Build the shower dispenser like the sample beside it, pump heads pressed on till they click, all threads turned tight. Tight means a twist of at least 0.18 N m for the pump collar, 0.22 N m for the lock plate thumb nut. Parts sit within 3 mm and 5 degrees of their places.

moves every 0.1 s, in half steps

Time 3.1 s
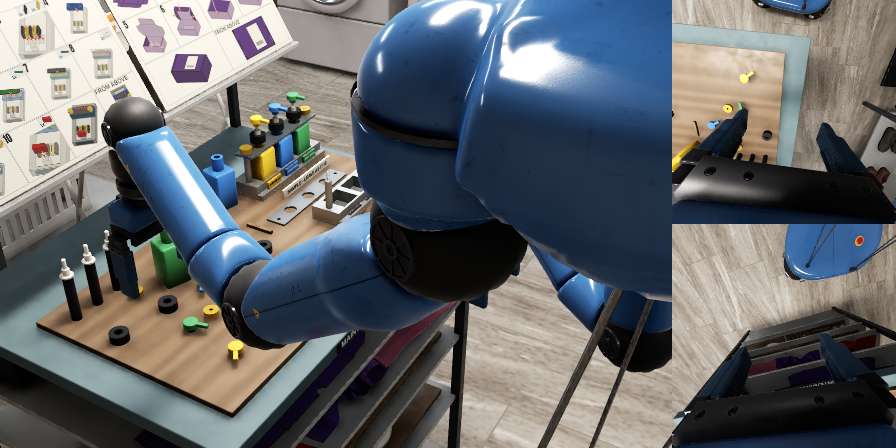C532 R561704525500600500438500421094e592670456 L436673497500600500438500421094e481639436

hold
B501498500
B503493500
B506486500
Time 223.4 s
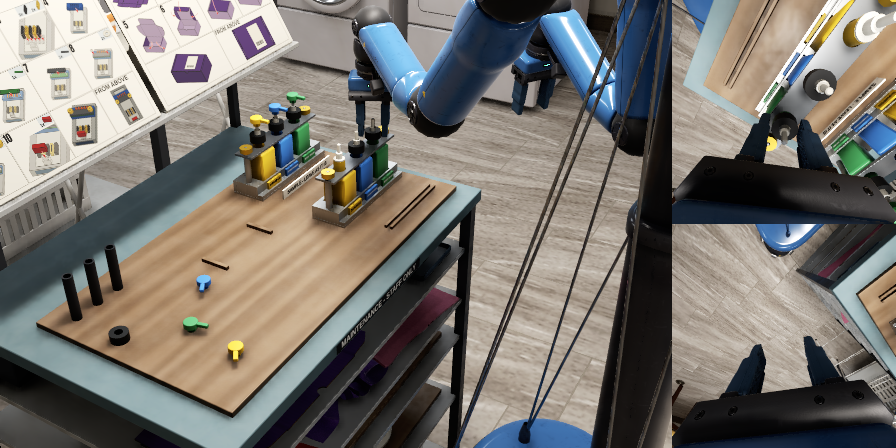C532 R601693667494599515408500461053e634669592 L518699654500600500400500502038e542650579

L500500500500384500500
L500500500500384500500
L500500500500384500500
L500498500500384500500
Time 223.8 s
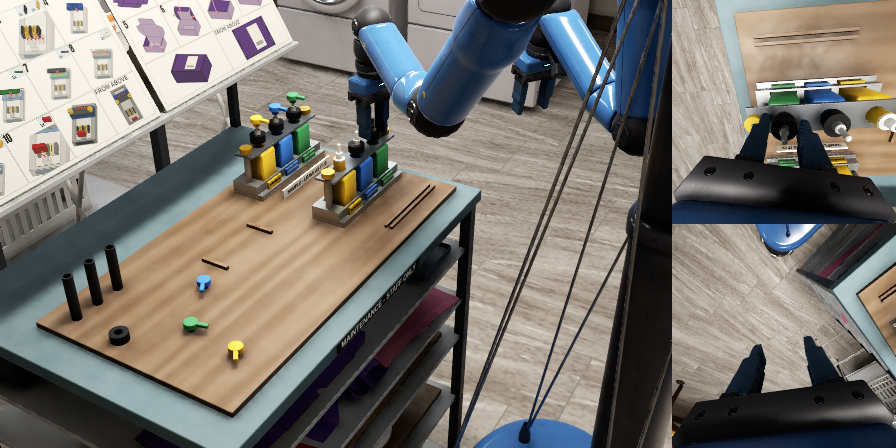C532 R601693667494599515408500461053e634669592 L518699654500600500435500424038e542650579

L500498500500384500500
L500500500500384500500
L500500500500384500500
L500500500500384500500
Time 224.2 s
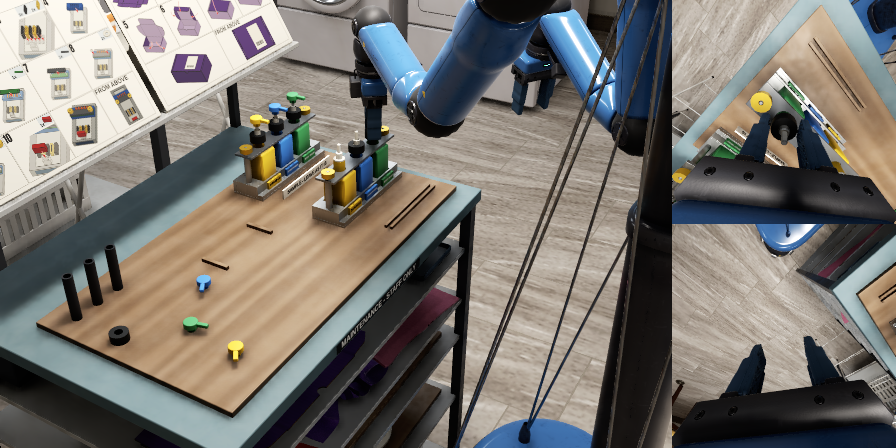C532 R601693667494599515408500461053e634669592 L518699654500600500517500401038e542650579

L500498500500382500500
L501498498500384500500
L501500498500384500500
L500500500500384500500
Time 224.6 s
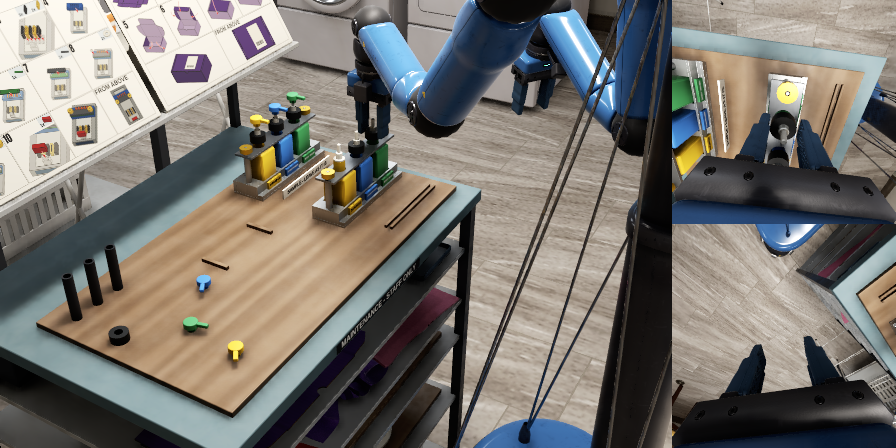C532 R601693667494599515408500461053e634669592 L518699654500600500587500451038e542650579

L500500500500390500487
L500500500500428500500
L500500500500472500500
L500498500500492500500
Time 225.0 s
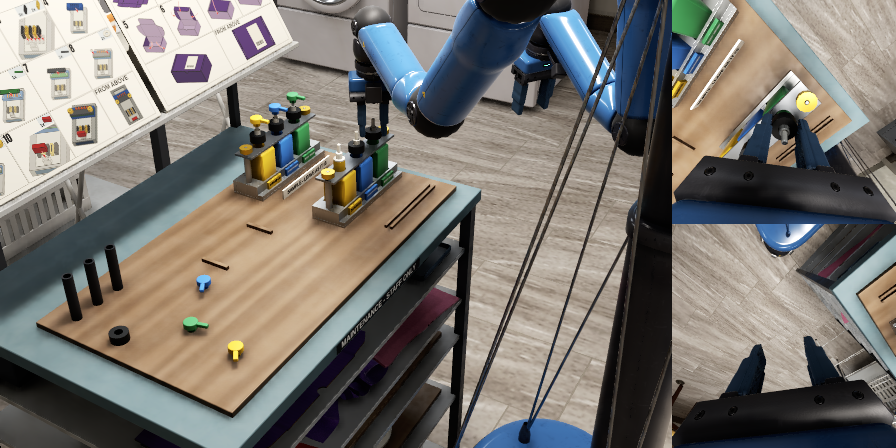C532 R601693667494599515408500461053e634669592 L518699654500600500600500503033e542650579

hold
hold
L500500500500502500490
hold
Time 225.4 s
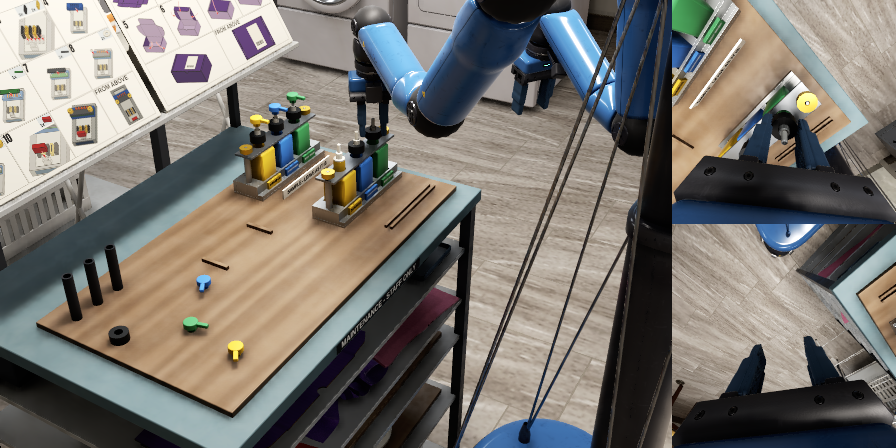C532 R601693667494599515408500461053e634669592 L518699654500600500600500504033e542650579

hold
L500500500500546500500
L500500500500594500500
L501500498500612500500
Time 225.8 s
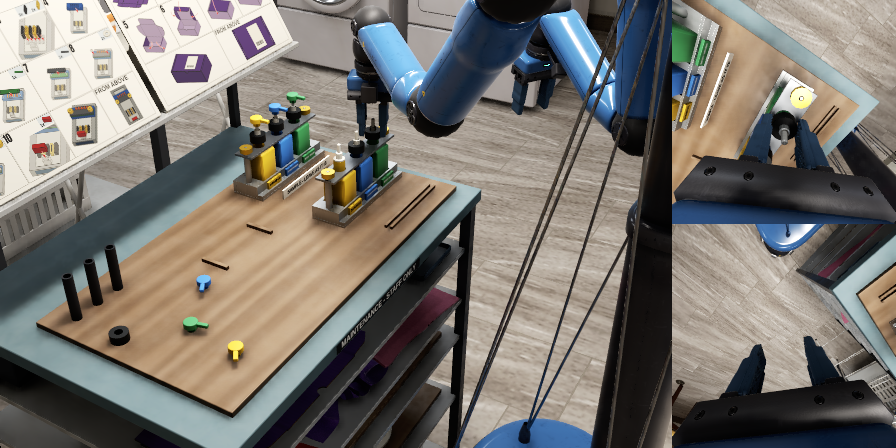C532 R601693667494599515408500461053e634669592 L518699654501600500595499469033e542650579

L500500500502612501500
L500500500502612501500
L500500500500614500500
L500500500500614500500
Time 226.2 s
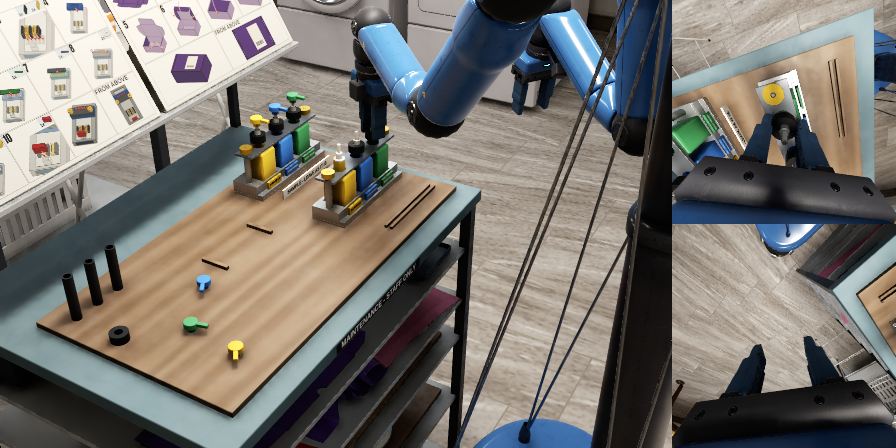C532 R601693667494599515408500461053e634669592 L518699654500600500539500408033e542650579

L500500500502612501500
L500500500502612501500
L500500500500614500500
L502500501500614500500
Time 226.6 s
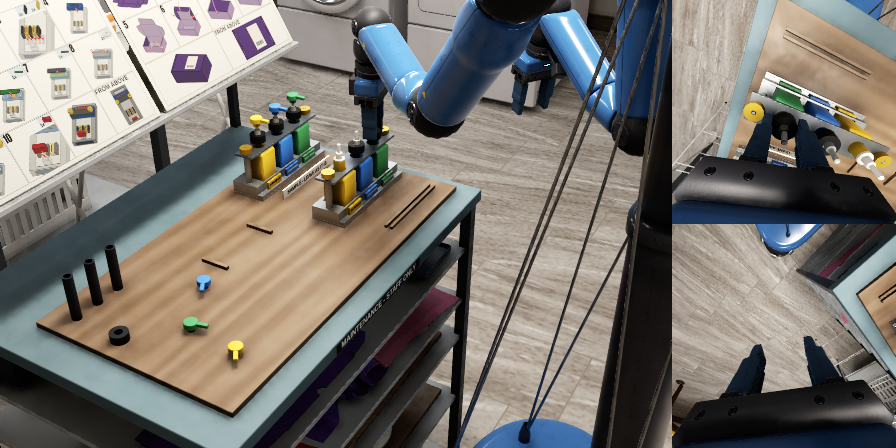C532 R601693667494599515408500461053e634669592 L518699654500600500457500410033e542650579

L502500501500614500500
L500500500501612498500
L500500500501612498500
L502498501501614498500
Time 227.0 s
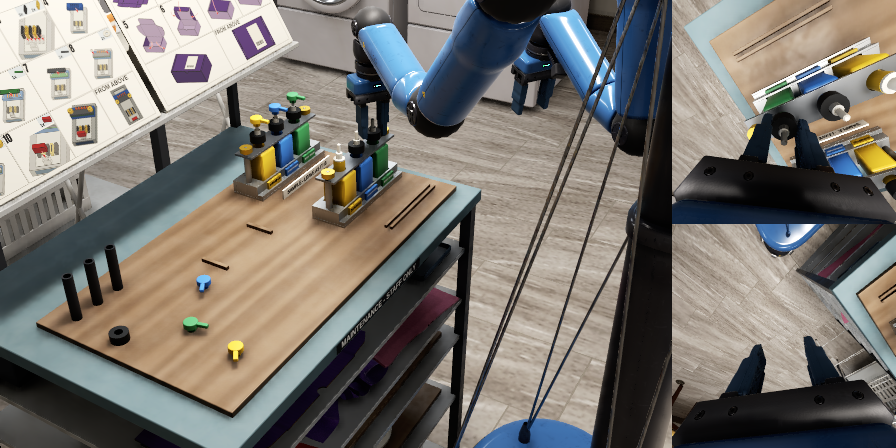C532 R601693667494599515408500461053e634669592 L518699654500600500404500474033e542650579

L502498501500614500500
L502500501500612500500
L500500500501612498500
L501500498501614498500
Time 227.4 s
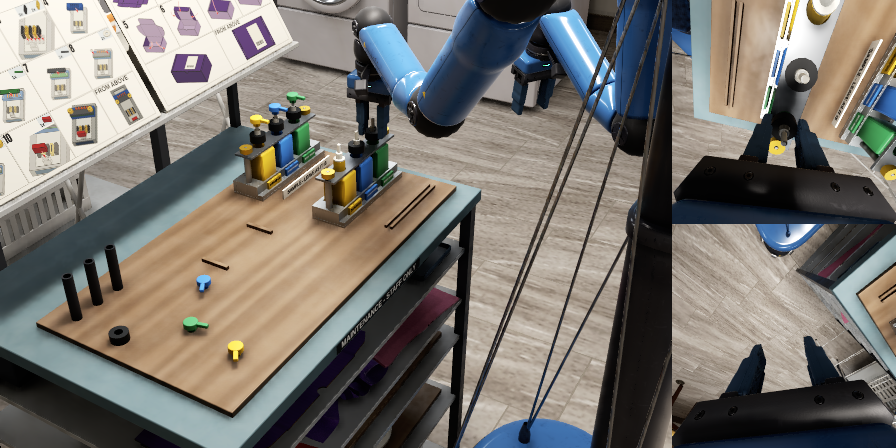C532 R601693667494599515408500461053e634669592 L518699655500600500417500555033e542650579

L501500498500614500500
L503500499500612500500
L503498499500612500500
L501498498498614499500
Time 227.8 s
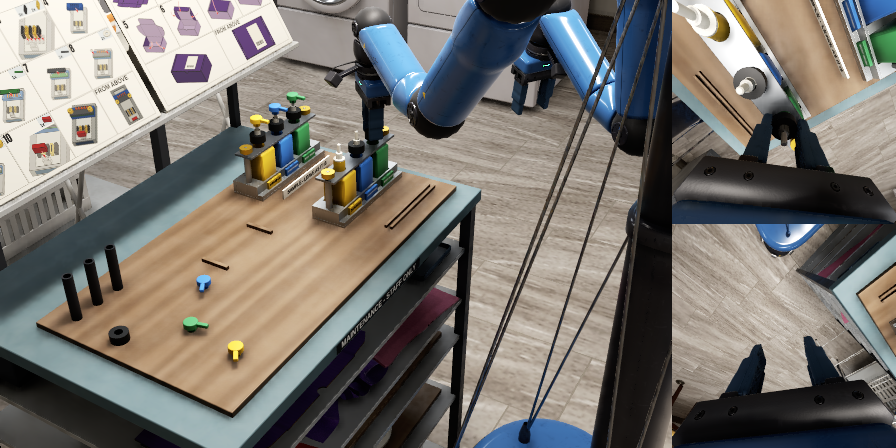C532 R601693667494599515408500461053e634669592 L518699654500600500476499597033e542650579

L500500500498608499500
L500500500500568500500
L500500500500526500500
hold
